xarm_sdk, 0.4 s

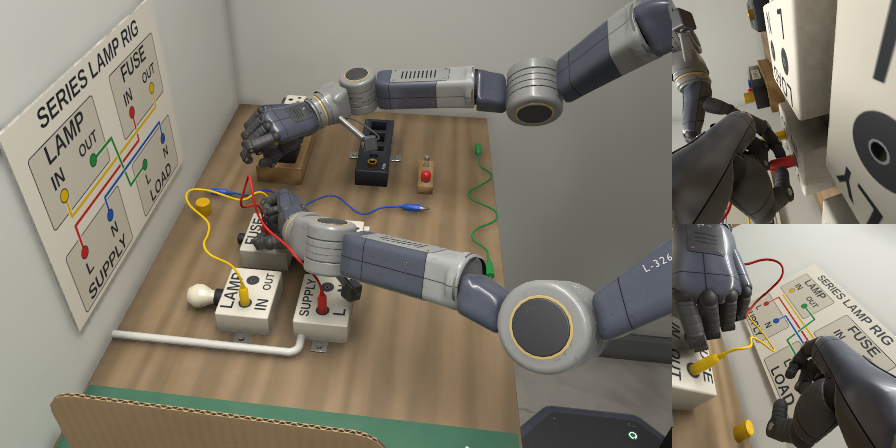R 735 -195 117, 69 25 -68, 33 73 60, 15, tips 17 26 106, 17 68 108, 6 44 74, -10 40 67, -21 39 60. L 701 -90 53, 83 -19 -53, 20 98 -3, 1, tips 14 -37 105, 19 -60 107, 6 -45 63, -10 -43 56, -22 -42 51. Base. Camera 466 650 698, 11 -77 -63, -99 -14 -1
right.set_servo_cartesian([735.2, -195.4, 117.5, 138.2, 24.9, 135.1])
right.set_gripper_position(135)
right.move_thumb(17.1, 25.8, 106.3)
right.move_index(17.1, 68.4, 107.6)
right.move_middle(6.4, 43.7, 74.5)
right.move_ring(-9.8, 39.9, 66.5)
right.move_little(-21.0, 38.9, 59.9)
left.set_servo_cartesian([700.8, -89.8, 52.7, -176.6, 58.1, 171.4])
left.set_gripper_position(5)
left.move_thumb(14.3, -36.9, 105.1)
left.move_index(18.8, -60.2, 107.4)
left.move_middle(6.2, -44.7, 63.3)
left.move_ring(-10.2, -42.9, 56.4)
left.move_little(-22.2, -41.9, 51.3)
base.move(0.0, 0.0, 0.0)

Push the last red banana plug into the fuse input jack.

right.set_servo_cartesian([690.4, -192.8, 110.8, 144.9, 20.0, 135.9])
right.move_index(17.3, 68.0, 108.3)
right.move_middle(6.4, 43.7, 74.6)
right.move_ring(-9.8, 39.8, 66.4)
right.move_little(-20.7, 38.8, 60.0)
left.set_servo_cartesian([695.6, -87.0, 56.0, -177.1, 58.6, 170.9])
left.set_gripper_position(52)
left.move_thumb(13.9, -33.0, 105.2)
left.move_index(17.8, -63.2, 107.5)
left.move_middle(6.2, -44.7, 64.0)
left.move_ring(-10.3, -43.1, 56.9)
left.move_little(-21.8, -42.0, 51.5)
